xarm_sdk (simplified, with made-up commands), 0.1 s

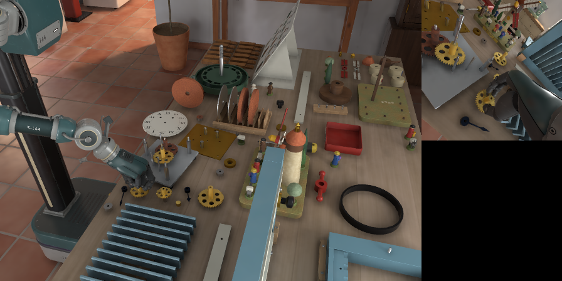R 551 -333 850, -1 0 -100, 98 19 -1, 25, tips 15 27 124, 24 67 125, 6 67 126, -10 41 66, -22 39 59. Base. Camera 968 -1025 1622, -21 76 -62, 97 25 -2
arm.set_servo_cartesian([550.6, -333.1, 849.7, -179.6, 0.0, 100.8])
arm.set_gripper_position(220)
arm.move_thumb(15.0, 27.1, 124.5)
arm.move_index(24.2, 66.8, 125.3)
arm.move_middle(6.3, 67.3, 125.7)
arm.move_ring(-9.7, 40.5, 66.3)
arm.move_little(-21.5, 38.7, 59.4)
base.move(0.0, 0.0, 0.0)

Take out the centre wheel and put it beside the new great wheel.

arm.set_servo_cartesian([550.5, -332.7, 863.8, -179.6, 0.0, 100.7])
arm.set_gripper_position(223)
arm.move_thumb(15.0, 27.2, 124.5)
arm.move_middle(6.3, 67.3, 125.6)
arm.move_ring(-9.8, 40.5, 65.9)
arm.move_little(-21.4, 38.7, 59.6)
base.move(0.0, -0.1, 0.0)
